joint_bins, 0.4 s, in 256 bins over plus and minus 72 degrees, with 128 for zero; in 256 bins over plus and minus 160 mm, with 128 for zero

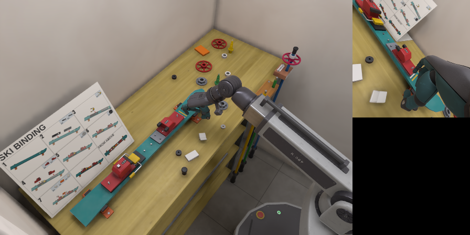R joints 24 101 46 17 -67 -29, 633 -192 98, 1 0 -100, 100 5 1, 30, tips 15 14 108, 15 82 110, 7 36 87, -8 31 78, -18 32 70. Torso joints 550. Base. Camera 456 515 1019, 21 -58 -79, -94 -35 0

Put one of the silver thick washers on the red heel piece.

146 122 106 149 115 84 65 129 130 128 128 128 128 127 128 128 127 128 129 128 128 128 128 128 128 128
